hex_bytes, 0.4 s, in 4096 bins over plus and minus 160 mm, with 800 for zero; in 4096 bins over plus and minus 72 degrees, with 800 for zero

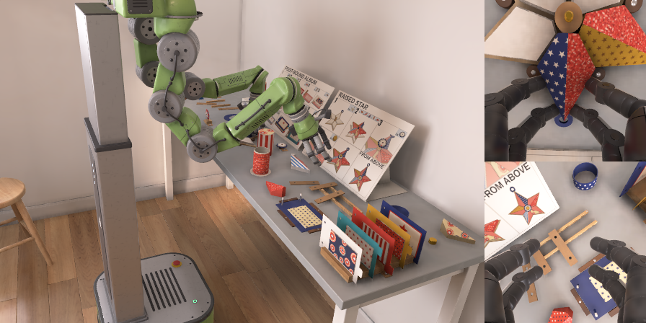R 285 579 1248, 57 82 1, -16 12 -98, 55, tips 18 -35 146, 18 36 147, -18 36 147, -18 -36 147. L 83 734 1806, -2 100 -1, -42 0 91, 41, tips 18 28 146, 18 -28 146, -18 -13 146, -18 12 146. Base. Camera 763, 2 44 90, 100 -4 0

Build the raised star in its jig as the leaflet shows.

8008008008008008008E98008008008008008008008008008008008007F78028567FF804801CB9800800800800800800800800800800800800800800800
